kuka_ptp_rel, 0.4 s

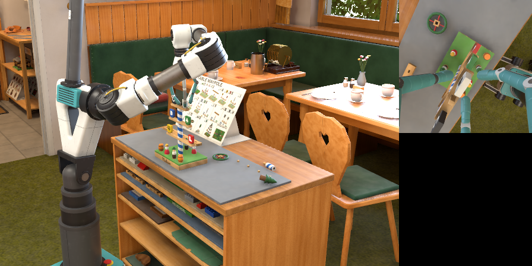R joints 139 43 -110 105 -63 91 67, 479 -133 1045, 5 -1 -100, -98 18 -5, 42, tips 0 -28 200, 23 13 199, -24 14 199. Torso joints 241. Base. Camera -986 -1655 1628, 68 66 -32, 70 -72 0

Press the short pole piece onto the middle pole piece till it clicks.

PTP_REL {A1 1.91, A2 -0.71, A3 -0.11, A4 -9.06, A5 2.23, A6 5.66, A7 -6.53}
GRIP(42.1)
